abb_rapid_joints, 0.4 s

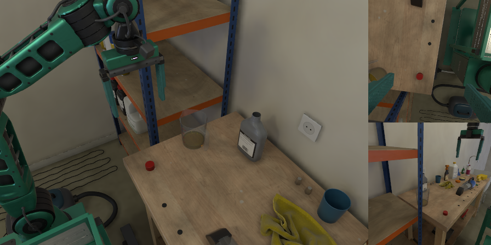R joints 90 1 -14 69 3 110 -106, 165 -460 448, 0 0 -100, 0 100 0, 128. Camera -424 -280 924, 65 -35 -68, -50 -87 -2
MoveAbsJ [90.2,0.8,-13.8,69.1,2.6,110.2,-106.4], vmax, fine, tool0;
g_MoveTo 128.0;

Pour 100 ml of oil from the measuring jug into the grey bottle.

MoveAbsJ [89.9,0.8,-13.9,70.3,2.0,108.1,-106.2], vmax, fine, tool0;
g_MoveTo 124.0;
